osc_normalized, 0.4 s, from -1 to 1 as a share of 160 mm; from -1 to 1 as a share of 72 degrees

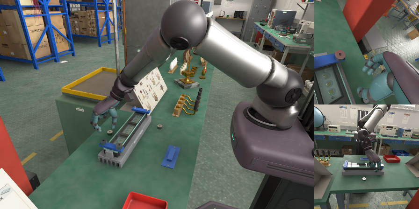R 627 52 909, 0 -1 -100, 80 60 -1, 37, tips 16 21 124, 24 73 125, 6 73 126, -9 40 66, -21 39 60. Base. Camera 258 587 1376, 24 -84 -49, -95 -30 4

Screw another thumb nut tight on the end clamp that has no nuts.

[0.110, -0.277, -0.191, 0.004, 0.003, 0.433, 0.22, 0.000, 0.000, 0.000, 0.000, 0.000, 0.000, 0.000, 0.000, 0.000, 0.000, 0.000, 0.000, 0.000, 0.000, 0.000, 0.000, 0.000, 0.000]
